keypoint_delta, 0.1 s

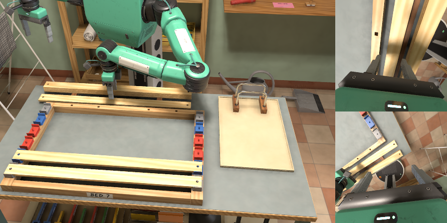R -528 691 1277, 0 100 0, -89 0 46, 110. L -245 931 1214, 0 100 0, 9 0 100, 56. Base. Camera 1012, 0 65 76, 100 0 0

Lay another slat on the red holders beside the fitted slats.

R500500500500500500500500500 L500515507499499500499500500 B500500500
